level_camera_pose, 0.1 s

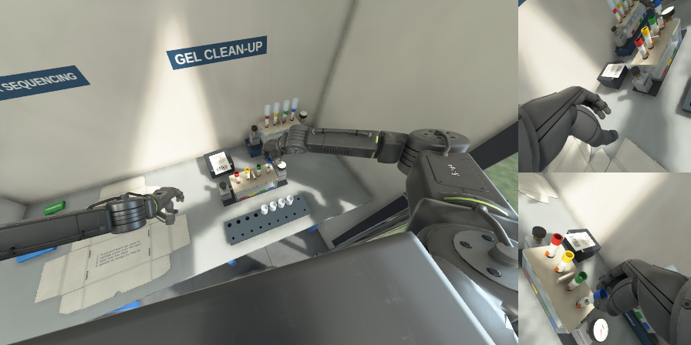R 43 546 426, 0 100 -1, -67 1 74, 12, tips 12 27 104, 20 51 106, 5 52 105, -8 35 48, -18 34 43. L -276 550 234, 0 100 0, -6 0 -100, 28, tips 13 -19 105, 20 -60 106, 5 -60 105, -8 -34 55, -18 -33 50. Base. Head -14 56. Camera 1533, 0 83 56, 100 0 0
R511636357500600499433501574012t500500500i500500500m500500500r500500500l500500500 L431637309500600500494500400028t500500500i500500500m500500500r500500500l500500500 B500500500 E500500

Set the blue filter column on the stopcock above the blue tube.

R510638357500600499434501575000t501509497i499495498m500496499r500499501 Li500499500
